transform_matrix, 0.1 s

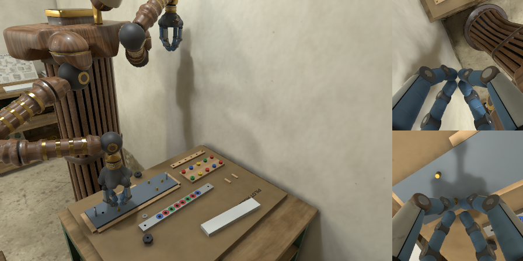R 384 -406 99, 0 0 -100, 99 -14 0, 19, tips 0 -20 179, 19 0 179, 0 19 178, -18 0 179. L 288 252 622, 0 0 -100, 0 -100 0, 10, tips 0 14 179, 14 0 178, 0 -15 179, -14 1 178. Base. Camera 961 -1039 867, -32 83 -46, 92 38 4
right matrix: 0.139 0.990 0.001 0.384 0.990 -0.139 0.004 -0.406 0.004 0.001 -1.000 0.099; gripper: 0.019; thumb: 0.000 -0.020 0.179; index: 0.019 0.000 0.179; middle: 0.000 0.019 0.178; ring: -0.018 0.000 0.179
left matrix: 1.000 0.000 -0.002 0.288 0.000 -1.000 0.002 0.252 -0.002 -0.002 -1.000 0.622; gripper: 0.010; thumb: 0.000 0.014 0.179; index: 0.014 0.000 0.178; middle: 0.000 -0.015 0.179; ring: -0.014 0.001 0.178
base: 0.000 0.000 0.000

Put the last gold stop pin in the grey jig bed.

right matrix: 0.101 0.995 -0.001 0.393 0.995 -0.101 0.001 -0.371 0.001 -0.001 -1.000 0.123; gripper: 0.033; thumb: 0.000 -0.027 0.178; index: 0.027 0.000 0.179; middle: 0.000 0.027 0.178; ring: -0.027 0.000 0.179
left matrix: 1.000 0.000 -0.001 0.289 0.000 -1.000 0.001 0.252 -0.001 -0.001 -1.000 0.622; index: 0.015 0.000 0.179; ring: -0.015 0.000 0.179
